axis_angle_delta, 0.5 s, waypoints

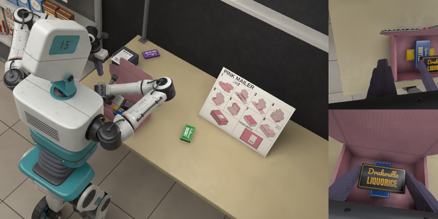R 418 -50 122, 61 -5 -79, -9 -100 0, 99. L 459 121 182, 9 -14 -99, 1 -99 14, 0. Base. Camera -643 -747 1635, 58 25 -77, 52 -85 11

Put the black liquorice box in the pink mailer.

right position: 1.4 -0.3 -4.9; gripper: 8.9
left position: 0.0 0.0 0.0
base: 0.0 0.0 0.0
